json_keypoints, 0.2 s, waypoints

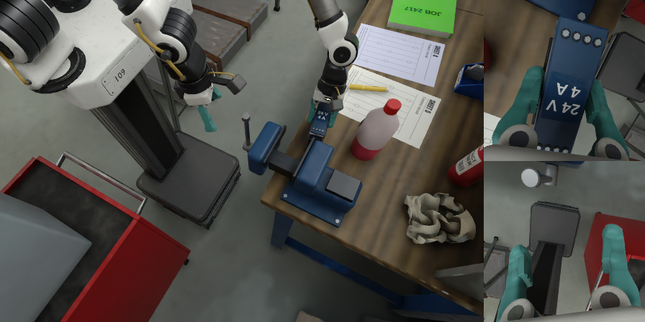R 370 -77 266, 15 7 -99, 41 -91 0, 72. L 569 122 101, 6 -37 -93, -99 -16 0, 39. Camera 632 -352 762, -26 36 -90, 87 49 -6
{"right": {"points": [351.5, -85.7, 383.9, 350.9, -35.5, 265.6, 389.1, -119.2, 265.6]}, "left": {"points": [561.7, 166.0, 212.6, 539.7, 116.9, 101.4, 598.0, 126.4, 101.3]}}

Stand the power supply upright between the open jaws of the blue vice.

{"right": {"points": [352.0, -86.1, 383.8, 351.5, -35.3, 265.8, 389.0, -119.2, 265.3]}, "left": {"points": [559.6, 165.9, 235.4, 543.3, 117.9, 123.9, 591.3, 125.8, 124.1]}}
